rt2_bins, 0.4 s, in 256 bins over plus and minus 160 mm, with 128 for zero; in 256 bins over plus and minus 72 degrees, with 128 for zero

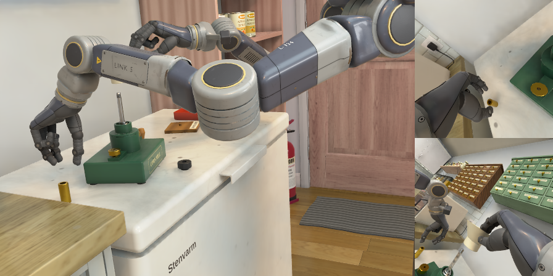R 576 -14 1118, 69 43 -58, 49 31 81, 0, tips 15 41 124, 23 57 125, 6 56 126, -10 42 56, -22 41 51. L 688 194 944, -1 0 -100, -97 26 1, 38, tips 15 -20 125, 24 -73 126, 6 -73 126, -10 -40 66, -21 -39 60. Base. Camera 240 1001 1208, 18 -95 -27, -98 -16 -8

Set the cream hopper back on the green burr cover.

0 130 136 87 128 128 127 255 128 128 128 128 128 128 128 128 128 128 128 128 128 128 128 134 137 114 128 127 133 153 128 128 128 128 128 128 128 128 128 128 128 128 128 128 128 128 128 128
